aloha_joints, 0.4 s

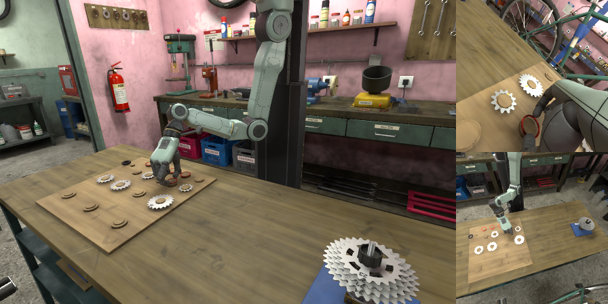R joints 48 7 108 27 -87 -43, 482 -289 21, 2 -1 -100, 100 0 2, 20, tips 22 29 129, 23 83 130, 8 53 82, -14 49 73. Torso joints 645. Base. Camera 1150 226 450, -86 -36 -37, -36 93 -5
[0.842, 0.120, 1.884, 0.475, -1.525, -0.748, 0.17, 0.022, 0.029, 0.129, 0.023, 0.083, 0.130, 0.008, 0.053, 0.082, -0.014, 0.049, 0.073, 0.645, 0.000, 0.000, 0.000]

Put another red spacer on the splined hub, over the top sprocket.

[0.717, 0.120, 2.011, 0.413, -1.594, -0.595, 0.04, 0.022, 0.031, 0.128, 0.024, 0.079, 0.129, 0.008, 0.053, 0.082, -0.014, 0.050, 0.072, 0.645, 0.000, 0.000, 0.000]
